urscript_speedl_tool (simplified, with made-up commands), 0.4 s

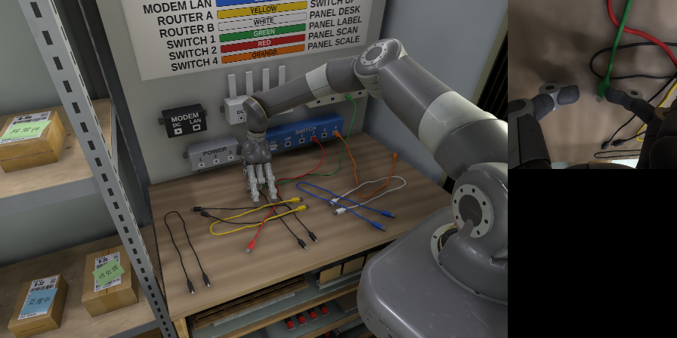R -34 694 865, -11 99 -10, 35 -5 -94, 34, tips 0 -30 158, 30 125 157, 0 28 160, -30 122 159. Base. Camera 711, -2 59 81, 100 4 0

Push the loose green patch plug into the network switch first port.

speedl(in_tool([0.000, 0.000, 0.000, 0.00, 0.00, 0.00]), a=5)
rq_move(229)
set_thumb([0.000, 0.020, 0.000])
set_index([0.000, -0.002, 0.001])
set_middle([0.000, -0.023, -0.002])
set_ring([0.000, -0.004, 0.004])
set_base([0.000, 0.000, 0.000])
